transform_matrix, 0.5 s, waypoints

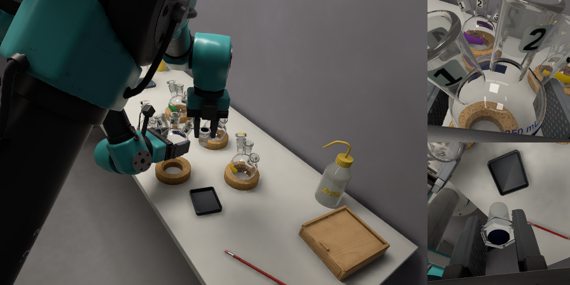R 613 -69 231, 0 0 -100, 72 -69 0, 29. L 629 52 131, 98 -6 -17, -6 -100 0, 84. Camera 138 -442 625, 66 48 -58, 64 -76 10
right matrix: 0.691 0.723 -0.002 0.613 0.723 -0.691 -0.002 -0.069 -0.003 0.000 -1.000 0.231; gripper: 0.029
left matrix: 0.175 -0.064 0.983 0.629 -0.008 -0.998 -0.063 0.052 0.985 0.003 -0.175 0.131; gripper: 0.084

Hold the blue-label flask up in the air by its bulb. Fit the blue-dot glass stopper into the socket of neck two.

right matrix: 0.796 0.605 -0.005 0.624 0.605 -0.796 -0.002 0.025 -0.006 -0.001 -1.000 0.286; gripper: 0.013
left matrix: 0.173 -0.064 0.983 0.629 -0.008 -0.998 -0.063 0.052 0.985 0.004 -0.173 0.138; gripper: 0.069
